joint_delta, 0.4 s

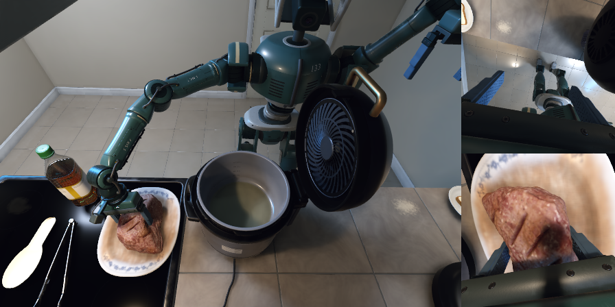R joints 92 55 -125 39 -43 64 -27, 546 -545 964, 22 24 -95, 0 -97 -24, 88. L joints 164 27 -136 73 -33 110 -150, 386 229 1436, 0 0 -100, 0 -100 0, 110. Torso joints 481. Camera 855 -252 1684, -65 3 -76, 0 100 3

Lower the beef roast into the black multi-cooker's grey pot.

R567529522560411534562488 L502502500501500501500500
